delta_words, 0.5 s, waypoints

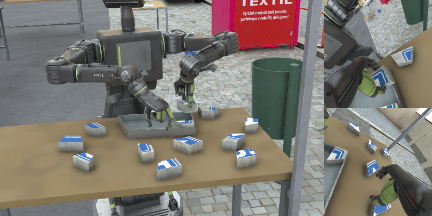R -31 603 1380, 1 100 -1, 94 -1 -35, 60, tips 15 9 124, 24 84 126, 6 84 126, -10 40 66, -22 39 59. L 93 603 1620, 1 100 0, 18 0 -98, 52, tips 15 -13 124, 24 -80 125, 7 -80 125, -10 -42 56, -22 -42 51. Base. Camera 705, -1 36 93, 100 3 0

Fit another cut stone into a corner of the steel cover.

R left 47 down 14 near 66 ccw 31 tipleft 2 open 1t500500500i500500500m500500500l500500500 L left 22 down 3 away 15 cw 8 tipleft 1 close 14t502470493i499516498m499515497r499500501l501501501 B500500500
